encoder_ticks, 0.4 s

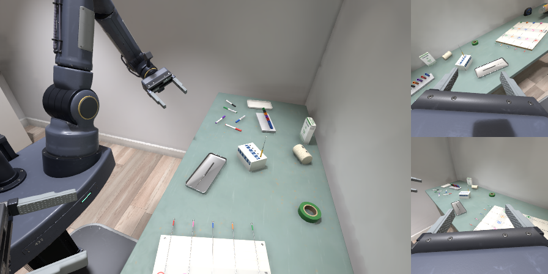R joints 10 7 -2 145 102 54 17, 374 -82 1061, 58 79 -19, 81 -59 2, 110. L joints 92 5 4 122 63 80 12, 264 445 1018, 87 -31 -38, -44 -84 -32, 91. Torso joints 508. Camera 607 -174 1355, -26 76 -59, 93 35 5
2165,2125,2028,3698,3210,2657,2241,110,3089,2102,2089,3438,2762,2953,2187,91,508

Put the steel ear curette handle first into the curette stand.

2165,2125,2028,3697,3210,2657,2241,110,2971,2116,2158,3447,2655,2746,2273,79,508
